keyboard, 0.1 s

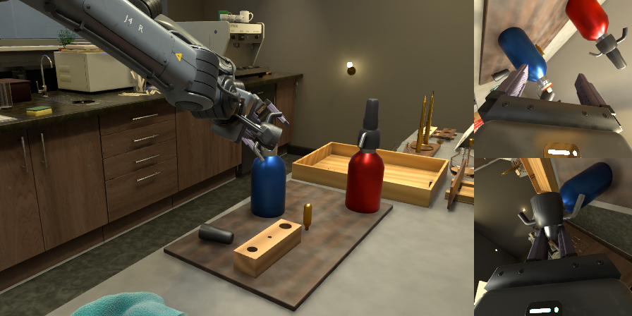R 28 188 843, 33 43 84, -41 87 -28, 24. L 85 250 1023, 50 44 -74, 71 -70 6, 94. Base. Camera 432, 0 29 96, 100 0 0

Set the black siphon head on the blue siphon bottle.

R> d6 r13 w9 i7 e3 j8 x24 L> a11 f16 s8 k5 q7 j6
